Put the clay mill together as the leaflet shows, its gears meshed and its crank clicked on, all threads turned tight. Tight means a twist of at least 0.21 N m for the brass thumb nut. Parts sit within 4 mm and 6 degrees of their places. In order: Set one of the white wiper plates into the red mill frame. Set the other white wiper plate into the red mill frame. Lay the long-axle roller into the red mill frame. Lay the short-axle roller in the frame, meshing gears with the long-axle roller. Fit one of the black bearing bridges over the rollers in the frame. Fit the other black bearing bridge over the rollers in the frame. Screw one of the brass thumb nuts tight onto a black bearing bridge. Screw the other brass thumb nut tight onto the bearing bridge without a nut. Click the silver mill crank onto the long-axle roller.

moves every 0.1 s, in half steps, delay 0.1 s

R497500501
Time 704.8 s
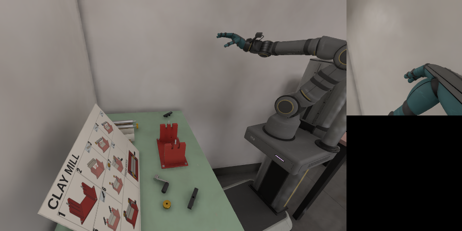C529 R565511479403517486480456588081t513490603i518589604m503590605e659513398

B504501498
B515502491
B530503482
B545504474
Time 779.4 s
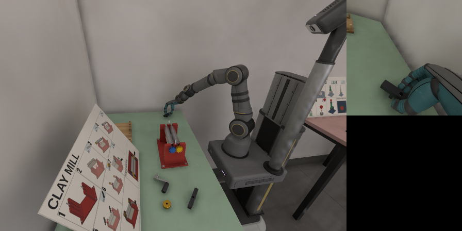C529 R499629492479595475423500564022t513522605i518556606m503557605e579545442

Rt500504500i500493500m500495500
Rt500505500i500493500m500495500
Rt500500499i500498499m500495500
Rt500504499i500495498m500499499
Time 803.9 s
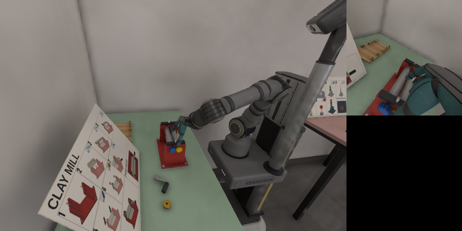C529 R508596383462592492479500598061t512490603i513588604m505537563e602547401

R498434473479478504500e494480555
R495434474477476502500e486480562
R492436474477474500500e475480567
R486444477477474495500e464484562
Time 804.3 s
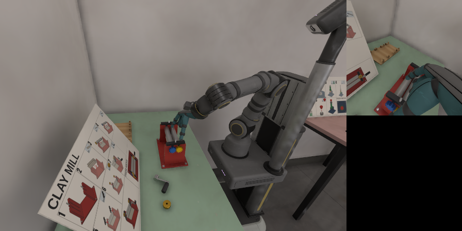C529 R509586378462590479470509595061t512490603i513588604m505537563e601544409

R479456477479472492500e453488558
R471474475481472488500e439494549
R464496471485472486500e429500539
R458518465492472483500e421506522
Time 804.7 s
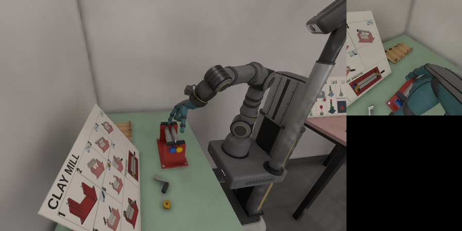C529 R506577373471587461454523586061t512490603i513588604m505537563e594542419

R456538457497472482500e418512503
R458560446504472482500e416520484
R464576436510472483500e421526465
R472590431518472485500e428532449
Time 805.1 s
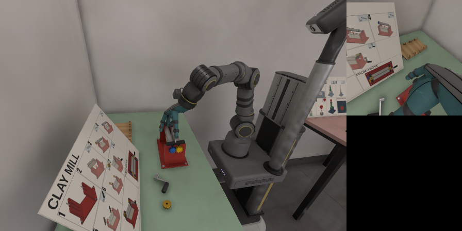C529 R500581366487588455444531577061t512490603i513588604m505537563e580544421

R481596427523470489500e441534435
R491598424529470492500e455538425
R500594425531472496500e468540419
R508588425533472499500e480542417
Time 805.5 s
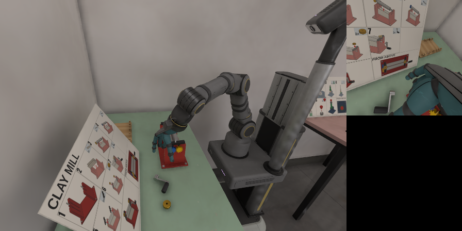C529 R496595356500593463435528571061t512490603i513588604m505537563e569549411

R514580431533474504500e493540420
R518568436529474506500e504538425
R520556444528476508500e512534435
R519544453524480507500e516530444
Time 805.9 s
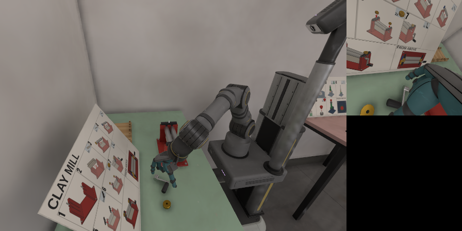C529 R498612343505599485423514563061t512490603i513588604m505537563e566556398

R519534462521484508500e517526454
R513524471515488507500e515520465
R510514480510490506500
hold
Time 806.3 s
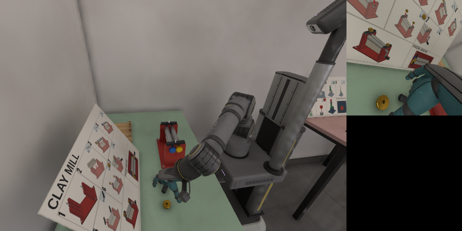C529 R501618336502600497417504556061t512490603i513588604m505537563e568561389

R501502498
hold
hold
hold
hold
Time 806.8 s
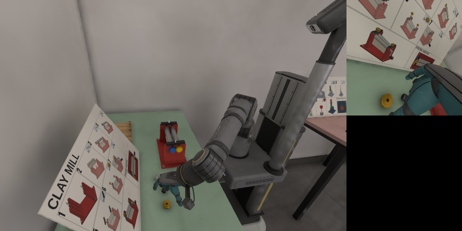C529 R502619334500600500415500553061t512490603i513588604m505537563e569562387

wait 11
R500500500t500503501i499499501
R500504500t500510501i499488501
R502506501t501515501i500483502
R501508503500502500500t500513501
R501508503t500510500i500488500
R499510502t500510500i500496500
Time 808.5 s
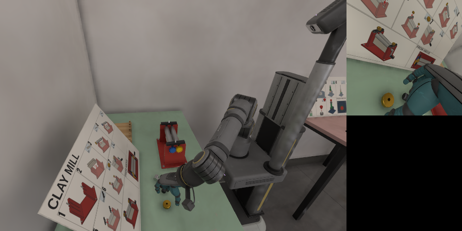C529 R502620334500600500415500553040t513503605i513574606m505537563e569562387

R499510502500502500500t500504500i500496500
R499510502t500503500i500497500
R499510502t500502500
R500510500500502500500t500503500
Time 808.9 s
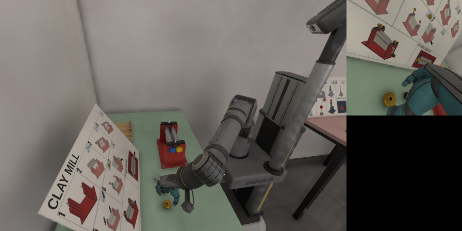C529 R502622334500600500416500554030t513510605i513568606m505537563e569563387

R502512501i500496500
R502518501t501512498i501486498m500500498
R501526503t500502500i500497500m500500499
R499532502t500499500i500504500
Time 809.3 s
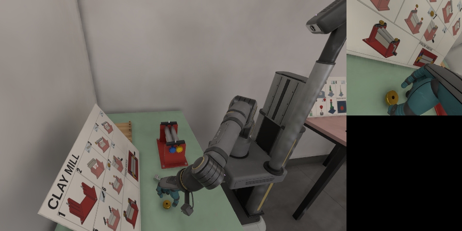C529 R502624334500600500417500555023t513514605i513562605m505537562e569563386

R499534502498502499500m500500501
R499524502
hold
R499504502
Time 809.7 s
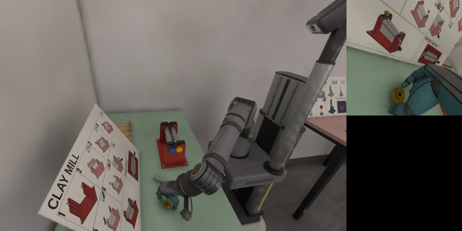C529 R502629334500600500417500556024t513514605i513565605m505537562e568564385

hold
hold
Rt500504500i500497500
Rt500506500i500495500
Rt500506500
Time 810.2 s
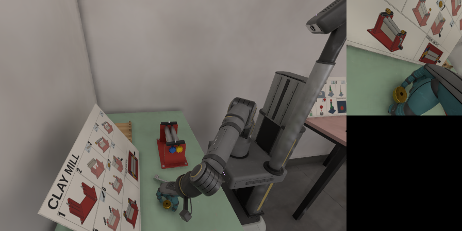C529 R502631334500600500417500556025t513514605i513565605m505537562e568565385

Rt500505500i500495500
Rt500505500i500495500
Rt500504500i500495500
R499498502t500505500i500495500
Rt500505499i500495499
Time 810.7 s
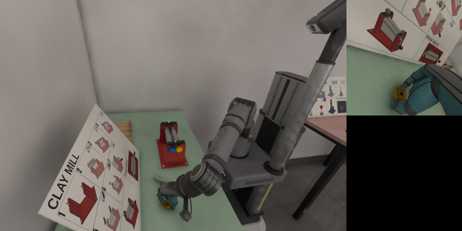C529 R502631334500600500417500556014t513521605i513558606m505537562e568565385

Rt501515495i502485495m500500498
Rt502524491i503476491m500500497
R501496503500498500500t503526490i504475490
R500478507500496500500t503527490i505475490m500500497
R501456517500490500500
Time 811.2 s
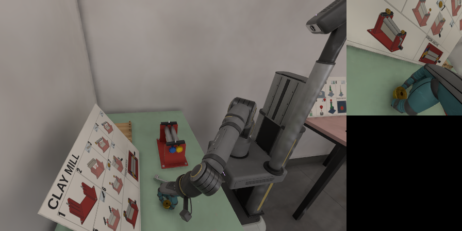C529 R502631334500600500417500556011t513523604i512557605m505537560e568565385

R505432538500478500500t502526490m500500497
R507420561500462500500
R511414582500448500500
R511414593500440500500m500500498
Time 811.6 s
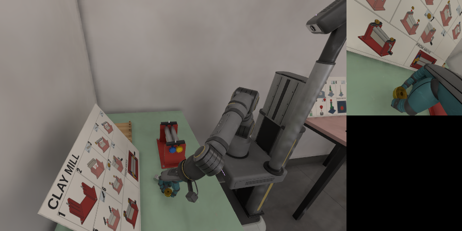C529 R503620341500600500410500543011t513523604i512557605m505537557e572557392

R512418602500436500500
R511422603500434500500
R512428606500434500500m500500498
R513432604500434500500
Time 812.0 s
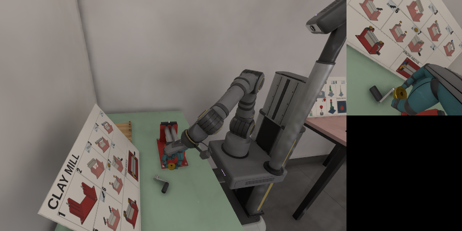C529 R505606357500600500400500507011t513523604i512557605m505537555e582544412

R511438603500434500500
R511442601501436498500
R511452593503440499500m500501499
R508466582503446499500
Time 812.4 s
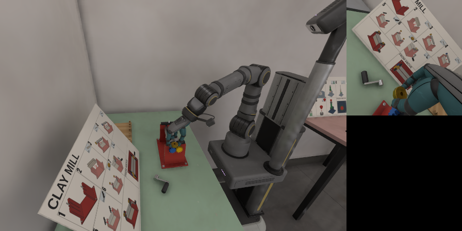C529 R508596374500600499405500470011t513523604i513557605m505537553e595541428

R505490560500460500500
R503512537500476500500
R501518517501488498500
hold
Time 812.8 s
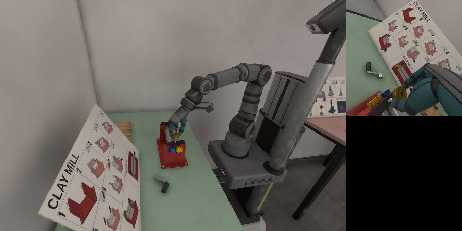C529 R509594384499600499414499449011t513523604i513557605m505538553e600542434

hold
hold
R499502502497500498500
R499504502494502499500
R499506502
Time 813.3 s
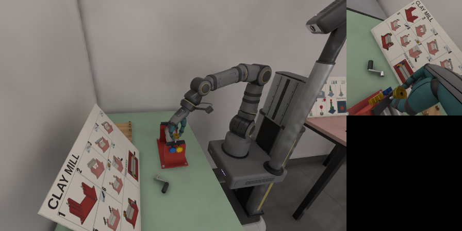C529 R509595384500600500414500448011t513523604i513557605m505538553e600542434

R499506502497506498500
R499508502498510499500
R499508502500518500500
R500508500500528500500
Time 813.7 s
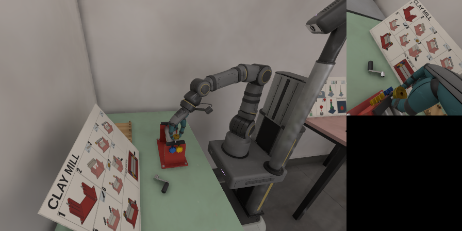C529 R509597385501600497413500451011t513523604i513557605m505538553e600542435

R498506499500536500500
R498506499500542500500
R497506501500546500500
R499506502500550500500
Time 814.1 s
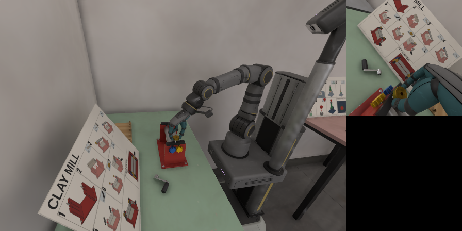C529 R509598384501600497405500467011t513523604i513557605m505538553e601542433

R500508500500556500500
R500506500500566500500
R498506499500578500500
R498504499500594500500
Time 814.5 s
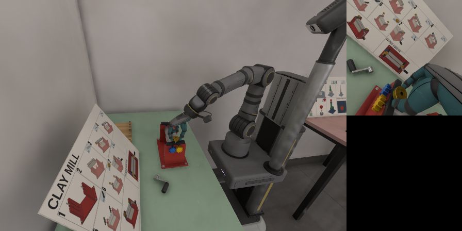C529 R509599384500600497400500498011t513524604i513557605m505538553e601542430

R498502499500606500500
R498500499500620500500
R498498499500624500500
R498498499500616500500
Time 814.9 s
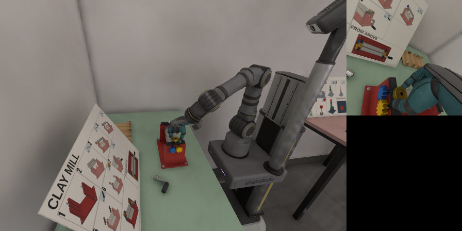C529 R509600384498600497416500554011t512524604i513557605m505538553e593542424

R498500499500598500500
R500500500500564500500
hold
hold
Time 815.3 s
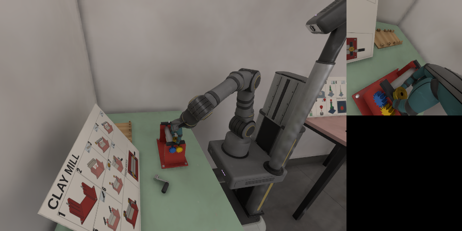C529 R508600384496600498460500592011t511524604i513557605m505538553e579544416

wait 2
Rt502514496i502486496
Rt499500500i500499500
Rt500499500i500501500
Rt500498500i500501500
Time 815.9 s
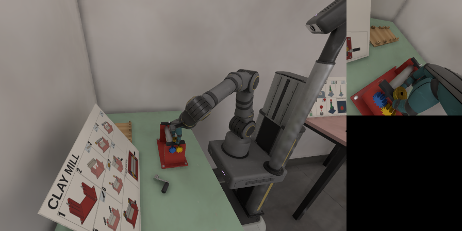C529 R509600384497600498464500593012t511523604i513558605m505538553e579545415

Rt500498500i500501500
Rt500497500i500502500
Rt501491500i500508500m500499504
Rt501491500i500510500m500500505
Ri500506500m500500505
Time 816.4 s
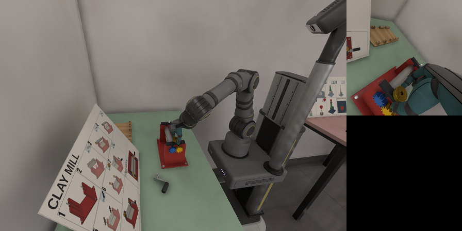C529 R509600384497600498464500593021t511517605i513564606m505537554e579545415

Rt501497500i500501500m500500505
Ri500498500m500500504
Rm500499504
R496498507501500498500
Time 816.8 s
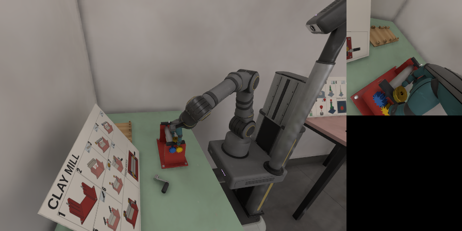C529 R509600384497600498464500593028t512512605i513567606m505537560e579545415

R493498515503500495500
R486496519504496493500
R473498516503490495500
R466498514501482498500
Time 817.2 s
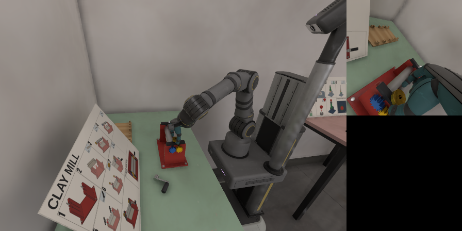C529 R507599386499600500463500593027t512512605i513567606m505536562e578545415

R463500515500478500500
R469500523500476500500
R478500529500478500500t500504500
R490500531500478500500t499505500
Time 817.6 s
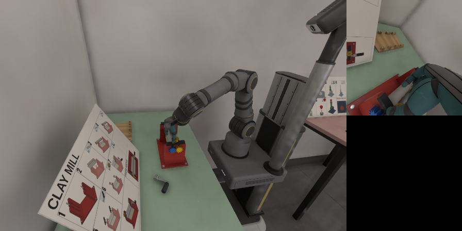C529 R502599388500600500453500588031t514508605i513567606m505536562e577545416

R503500530500478500500t498506500
R515500526500476500500t496506499
R523500519500476500500t492505499
R528500508500474500500t489501499
